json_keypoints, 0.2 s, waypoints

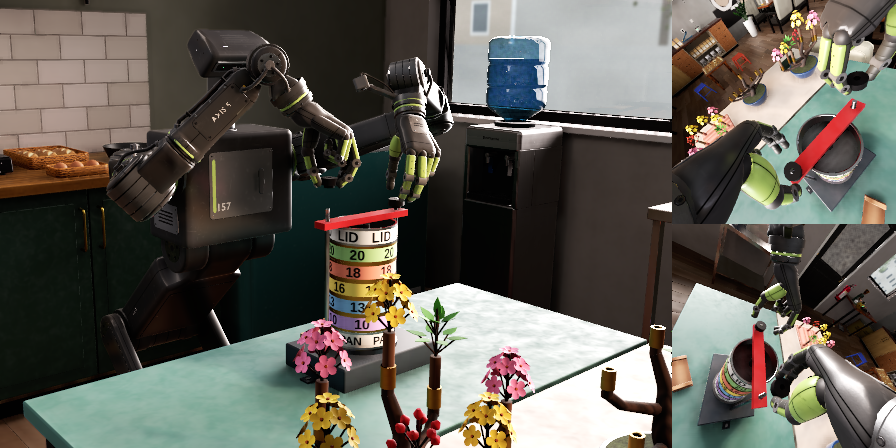R 494 -81 363, -1 1 -100, 50 86 1, 23, tips 15 28 124, 24 66 126, 6 65 125, -10 43 56, -22 42 51. L 497 86 328, -19 -12 -97, -94 32 14, 53, tips 15 -13 124, 24 -81 125, 6 -81 125, -10 -41 66, -22 -39 60. Base. Camera 1531 -946 587, -74 63 -22, 65 76 1
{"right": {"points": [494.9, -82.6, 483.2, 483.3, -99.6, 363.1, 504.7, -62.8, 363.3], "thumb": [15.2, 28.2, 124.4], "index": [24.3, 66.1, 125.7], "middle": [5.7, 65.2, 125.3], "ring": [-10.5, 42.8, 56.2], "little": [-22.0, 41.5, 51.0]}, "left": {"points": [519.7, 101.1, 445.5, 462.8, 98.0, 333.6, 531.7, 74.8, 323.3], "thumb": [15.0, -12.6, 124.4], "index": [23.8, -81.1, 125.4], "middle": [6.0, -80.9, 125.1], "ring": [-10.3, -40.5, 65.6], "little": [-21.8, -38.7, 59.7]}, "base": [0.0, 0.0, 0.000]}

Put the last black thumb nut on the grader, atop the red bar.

{"right": {"points": [494.1, -82.6, 475.2, 486.2, -93.2, 355.1, 500.2, -69.2, 355.3], "thumb": [16.8, 41.8, 120.6], "index": [23.1, 58.1, 123.6], "middle": [6.4, 61.3, 122.9], "ring": [-10.7, 43.0, 56.1], "little": [-21.6, 41.5, 51.0]}, "left": {"points": [519.6, 101.1, 445.4, 462.6, 98.2, 333.6, 531.8, 74.9, 323.2], "thumb": [15.2, -12.3, 124.4], "index": [23.8, -81.3, 125.4], "middle": [6.8, -81.2, 125.1], "ring": [-10.3, -40.7, 64.8], "little": [-21.5, -38.6, 59.7]}, "base": [-0.1, 0.0, 0.000]}
